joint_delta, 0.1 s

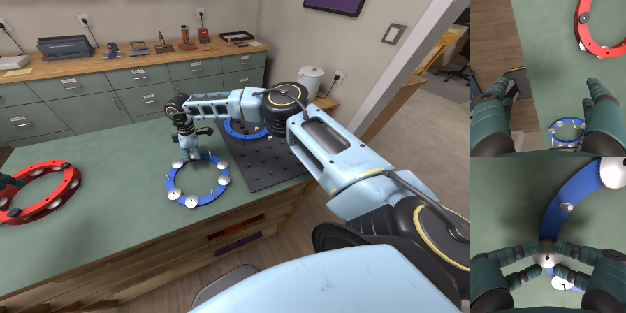R joints 95 12 -109 61 -77 77 59, 571 -71 16, 0 0 -100, -98 21 0, 14, tips 19 -16 108, 19 15 108, -19 15 108, -19 -16 108. L joints 125 70 -107 104 -75 102 22, 437 343 199, 0 0 -100, 98 -21 0, 112, tips 19 66 131, 19 -66 131, -19 -66 131, -19 66 131. Torso joints 679. Base. Head -26 49. Camera 124 -33 496, 59 -29 -76, -44 -90 0

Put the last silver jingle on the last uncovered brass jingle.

R493497498495497494499486t500502499i500497499m500498498r500503499 B500500500
